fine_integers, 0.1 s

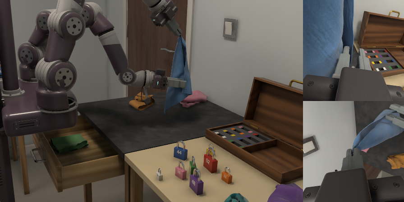R 563 -102 1197, 66 1 -75, -75 -9 -66, 3. L 560 -159 1002, 94 -33 -14, -32 -95 4, 19. Base. Camera -171 -1282 1363, 45 84 -31, 89 -46 2
56299,-10198,119748,-18934,17209,-7125,255,56014,-15943,100152,21786,-3199,18792,1919,0,0,0

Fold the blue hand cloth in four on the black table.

56291,-10206,119756,-18937,17211,-7131,530,56028,-15939,100153,21790,-3197,18792,1919,0,0,0
